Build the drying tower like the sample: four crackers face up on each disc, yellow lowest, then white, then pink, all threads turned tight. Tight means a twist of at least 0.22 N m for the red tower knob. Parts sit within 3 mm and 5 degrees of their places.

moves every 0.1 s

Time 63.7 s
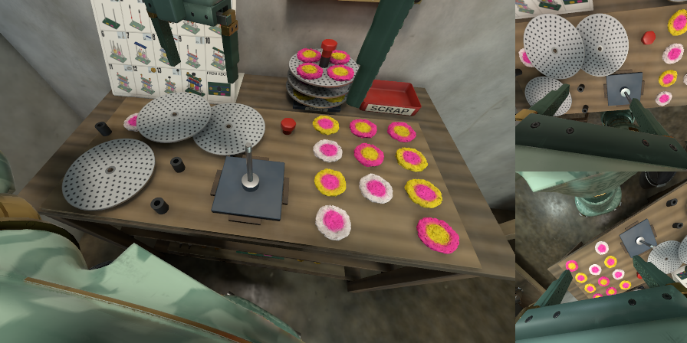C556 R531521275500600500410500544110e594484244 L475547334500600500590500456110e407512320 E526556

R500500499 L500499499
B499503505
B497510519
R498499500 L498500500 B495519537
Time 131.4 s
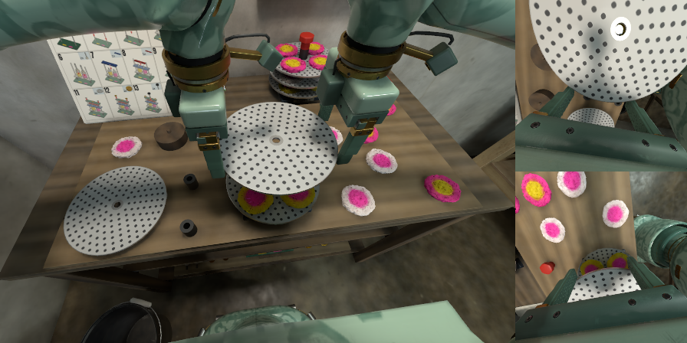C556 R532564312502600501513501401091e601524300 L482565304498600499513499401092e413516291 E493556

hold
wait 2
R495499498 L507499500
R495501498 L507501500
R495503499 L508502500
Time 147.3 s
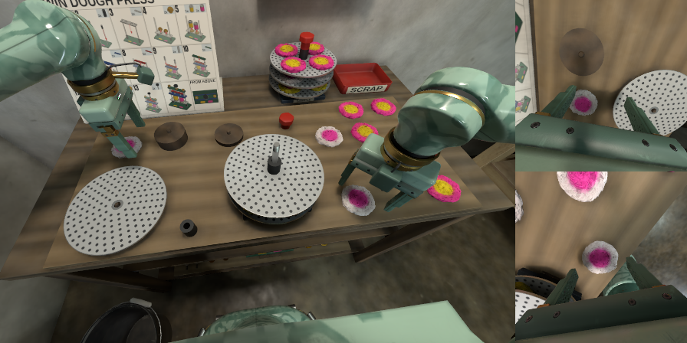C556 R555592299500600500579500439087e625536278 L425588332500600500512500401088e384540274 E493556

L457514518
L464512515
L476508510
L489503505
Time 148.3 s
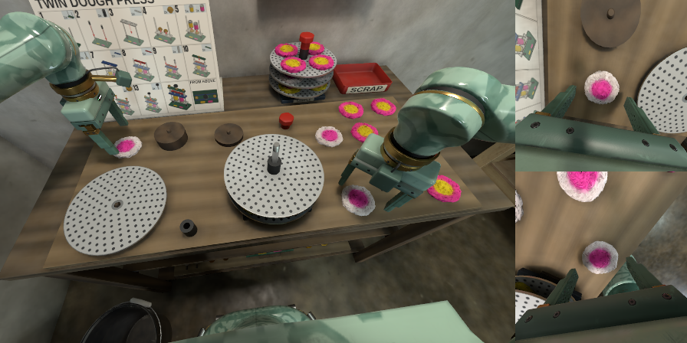C556 R555592299500600500579500439087e625536278 L411593337500600500512500401088e382543271 E493556

L501509499500500500497
L501519499
L501522499
L500518500500499500497
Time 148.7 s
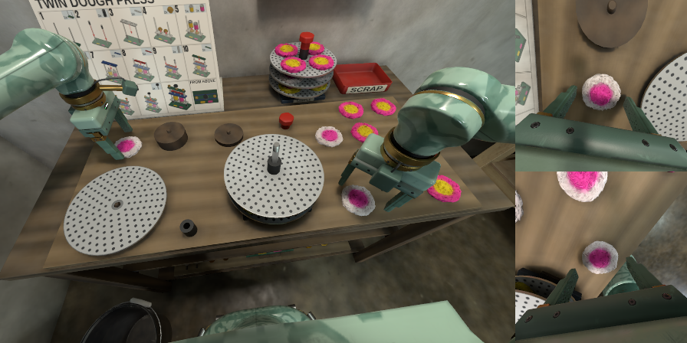C556 R555592298500600500579500439087e625536278 L412599337500600500512500401085e383546271 E493556

L500510500
hold
hold
L500499499500500500497
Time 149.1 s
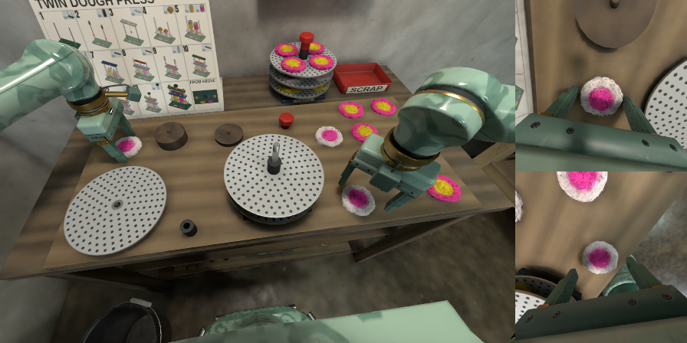C556 R555592299500600500579500439087e625536278 L412602337500600500513500401082e383548271 E493556

hold
L500499500500500500497
hold
L500499499500500500497
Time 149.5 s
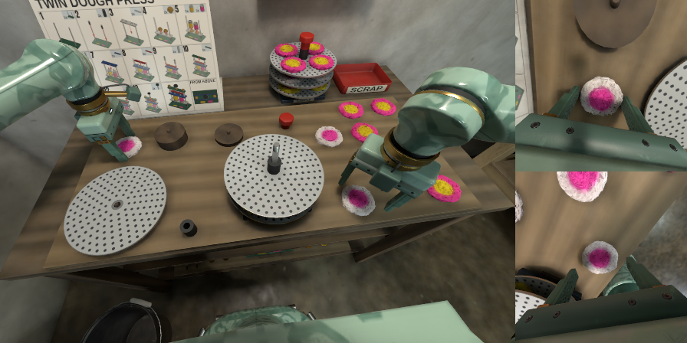C556 R555592299500600500579500439087e625536278 L412602337500600500513500401076e383548271 E493556

L500500499
L500500499500500500497
hold
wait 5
L500493500
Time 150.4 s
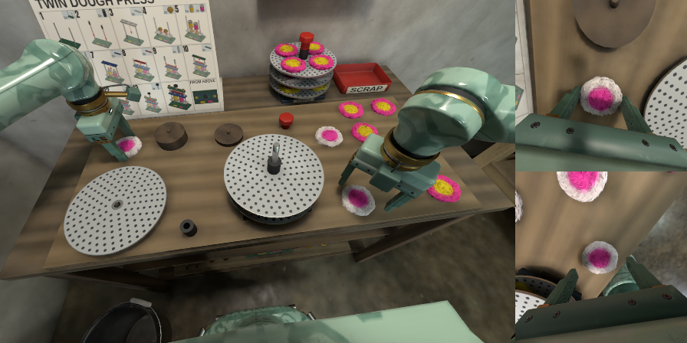C556 R555592299500600500579500439087e625536278 L412602337500600500513500401072e383548271 E493556

L502486499
L514480493500497500500
L528479486500494500500
L542477479500491500500
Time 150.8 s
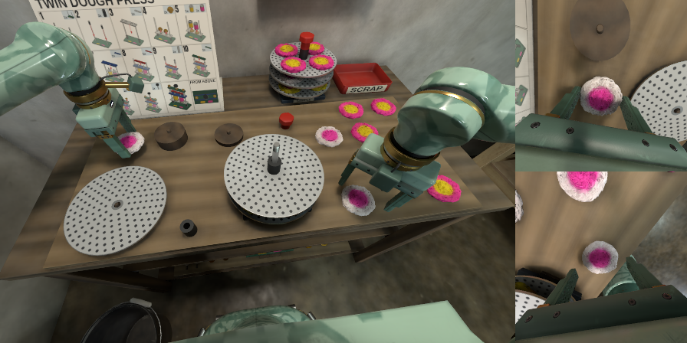C556 R555592299500600500579500439087e625536278 L419594334500600500519500402072e383544272 E493556

L551478475500489500500
L556479472500486500500
L558481471500484500500e514485515
L559483471499483499500
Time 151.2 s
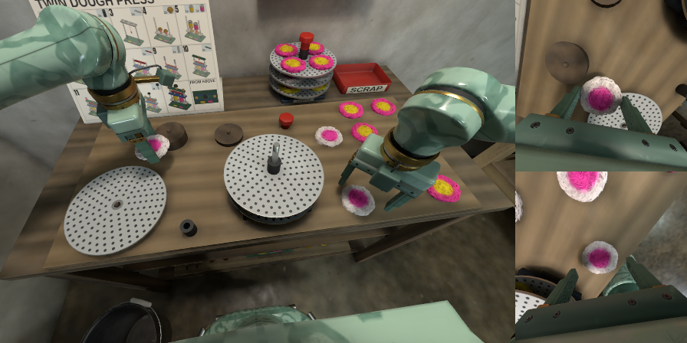C556 R555593299500600500579500439087e624536278 L439587324499600501536501407072e386537276 E493556

L560485471499483499500
L560486471499482499500
L560487471500482500500
L561488470500482500500
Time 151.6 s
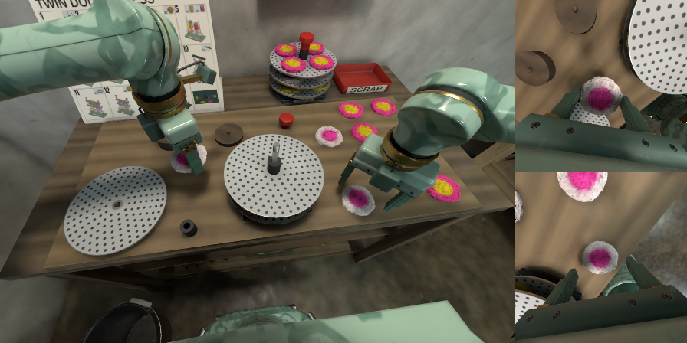C556 R555593299500600500579500439087e625536278 L464581312500600500558501419072e397528285 E493556

L561490470500484500500
L559492471499486499500
L556494472500487499500e549486516
L548499476500489499500e544492512
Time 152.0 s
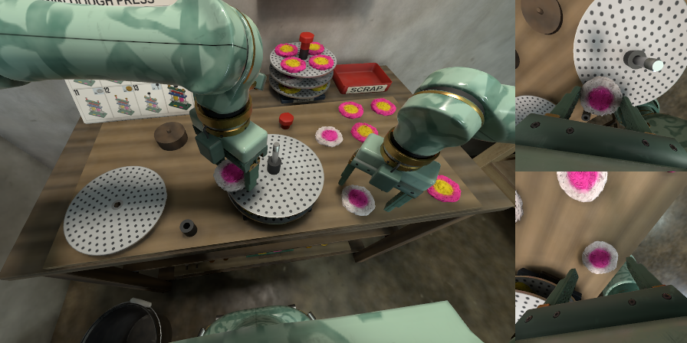C556 R555592299500600500579500439087e624536278 L488578301499600500574501433072e417519293 E493556

L537504482500492499500
L521509490500495499500
L507512496
L501509499
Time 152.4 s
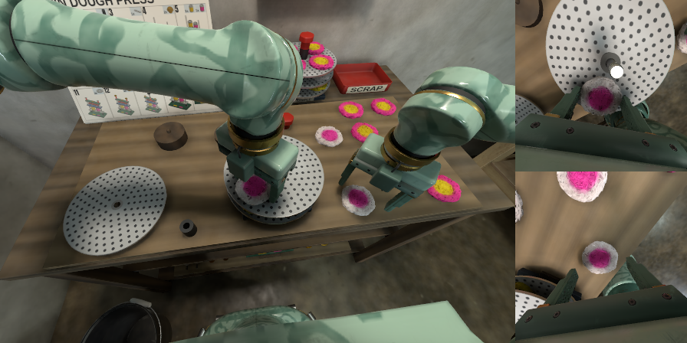C556 R555592298500600500579500439087e624536278 L498581296500600500579500439072e426519295 E493556

hold
L500500500
hold
hold
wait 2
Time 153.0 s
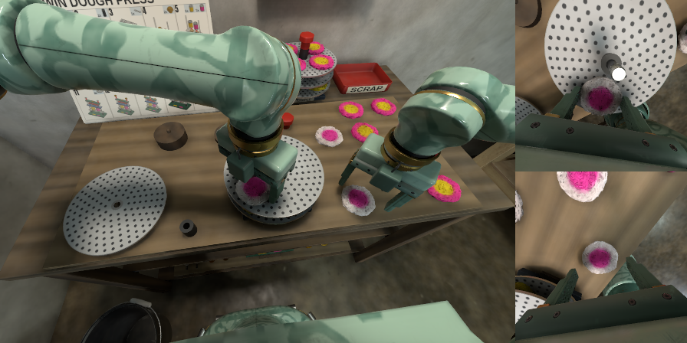C556 R555592298500600500579500439087e624536278 L498582296500600500579500439072e426520295 E493556

R500509500500500500497 L500502499
R499519501 L499504500
R499522501 L500504500
R500518501500500500497 L500503500
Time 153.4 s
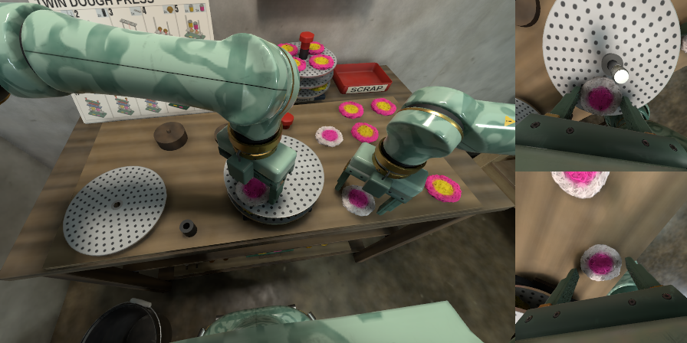C556 R555600299500600500579500439082e624539278 L498583296500600500579500439072e426521295 E493556

R500510500 L500502499
R500503500500500500497
hold
R500499499500500500497
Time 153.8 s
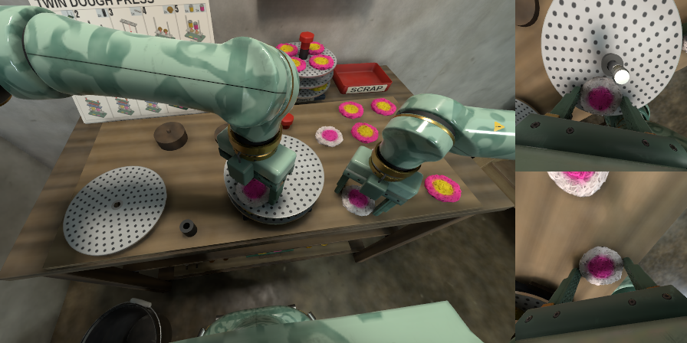C556 R555601299500600500579500439076e624540278 L498584296500600500579500439072e426522295 E493556

hold
R500499499501500500497
hold
R500500500500500500497
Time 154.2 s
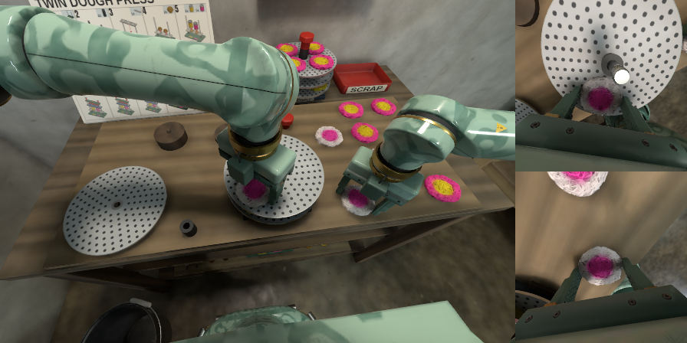C556 R555601299500600500579500439073e624540278 L498584296500600500579500439072e426522295 E493556

R500500500
L500500500500500500512
hold
hold
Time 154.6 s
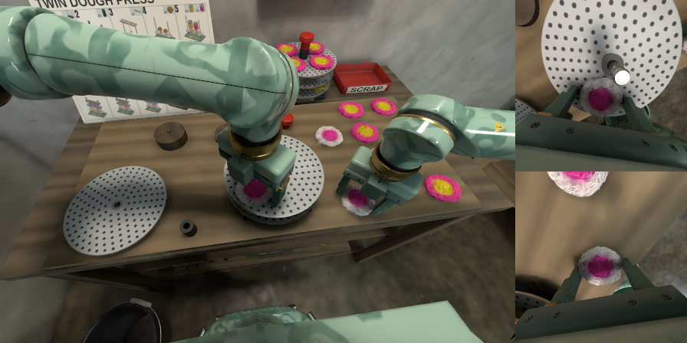C556 R555601299500600500579500439073e624540278 L498584296500600500579500439084e426522295 E493556

L500499499
L500498499
L500493499
L498488499500501500500
L488487499500503500500
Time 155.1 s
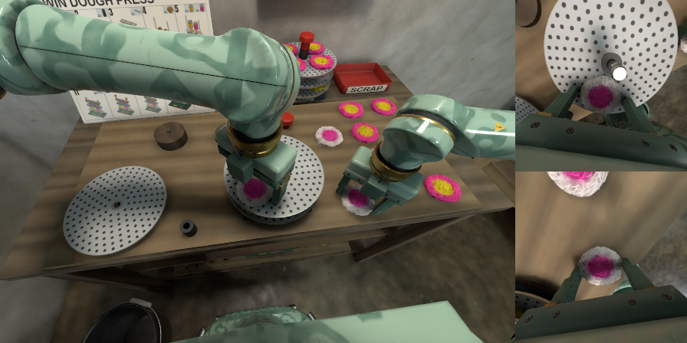C556 R555601299500600500579500439073e624540278 L498581296500600500579500439084e426520295 E493556

L475490498500505500500
L462494497500508500500
L453496496500510500500e452506485
L445500496500512500500e445511479
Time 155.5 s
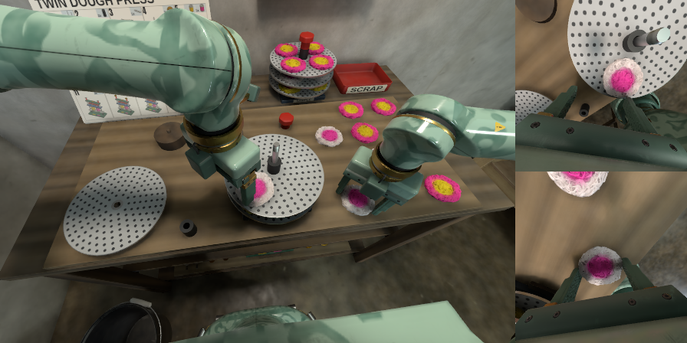C556 R555601299500600500579500439073e624540278 L483579295501600500572500431084e411520291 E493556

L439503497500513501500e443515473
L435505497499514501500
L435506496499515501503
L434509496500516501500
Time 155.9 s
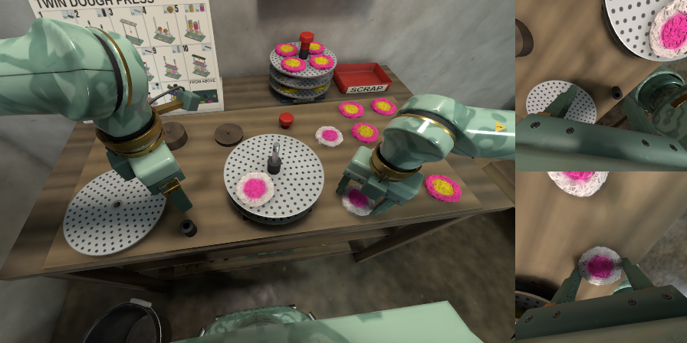C556 R555601299500600500579500439073e624540278 L458580293501600500557500418087e387526277 E493556

L433510497500517501500
L433510497500516501500
L434511497500515501503
L435512497500515501500
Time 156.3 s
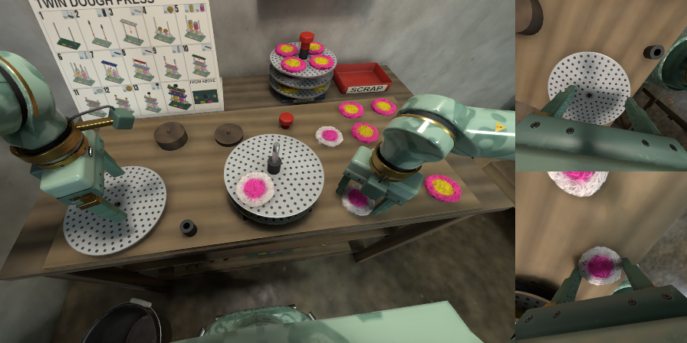C556 R555601299500600500579500439073e624540278 L430584292501600501537500407090e369533253 E493556

L436512497500514501500
L440511497500512501500
L445510497500511501500
L456508498500509501500
